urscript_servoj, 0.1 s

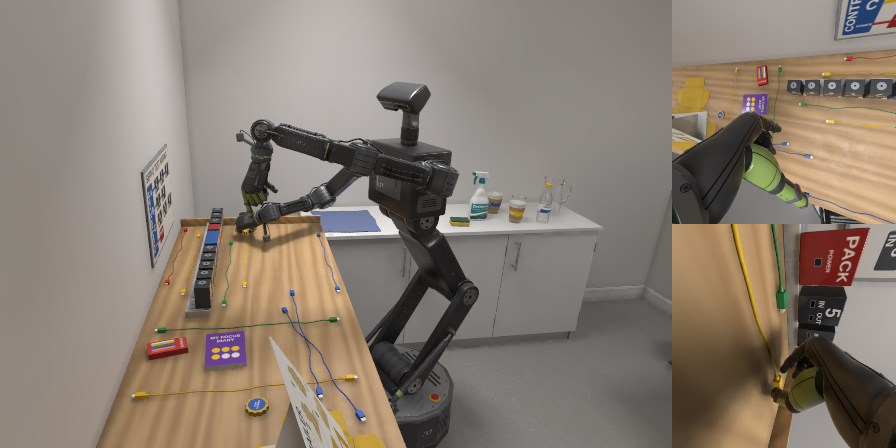R joints 23 39 -30 88 -17 -86 24, 496 -490 15, -22 -74 -63, 95 -31 4, 13, tips 15 27 125, 15 67 125, 6 44 74, -10 40 66, -22 39 60. L joints 107 2 -90 31 92 -100 53, 604 63 325, -44 -19 -87, -80 -35 49, 71, tips 15 12 123, 15 -105 124, 6 -44 75, -10 -40 67, -21 -39 60. Torso joints 440. Base. Camera 1060 1402 781, -44 -83 -35, -89 46 3
servoj([0.4027, 0.6859, -0.5175, 1.5352, -0.2946, -1.4931, 0.4206]) # right
rq_move(219) # right
set_thumb([0.015, 0.027, 0.125]) # right
set_index([0.015, 0.067, 0.125]) # right
set_middle([0.006, 0.044, 0.074]) # right
set_ring([-0.010, 0.040, 0.066]) # right
set_little([-0.022, 0.039, 0.060]) # right
servoj([1.8679, 0.0262, -1.5765, 0.5419, 1.6112, -1.7384, 0.9194]) # left
rq_move(65) # left
set_thumb([0.015, 0.012, 0.123]) # left
set_index([0.015, -0.105, 0.124]) # left
set_middle([0.006, -0.044, 0.075]) # left
set_ring([-0.010, -0.040, 0.067]) # left
set_little([-0.021, -0.039, 0.060]) # left
set_torso([0.440])
set_base([0.000, 0.000, 0.0000])

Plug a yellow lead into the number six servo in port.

servoj([0.3988, 0.6847, -0.5181, 1.5317, -0.2978, -1.4877, 0.4255]) # right
set_index([0.015, 0.067, 0.126]) # right
set_little([-0.021, 0.039, 0.060]) # right
rq_move(66) # left
set_thumb([0.015, 0.012, 0.122]) # left
set_index([0.015, -0.106, 0.123]) # left
set_ring([-0.010, -0.040, 0.066]) # left
set_base([0.000, 0.000, -0.0001])
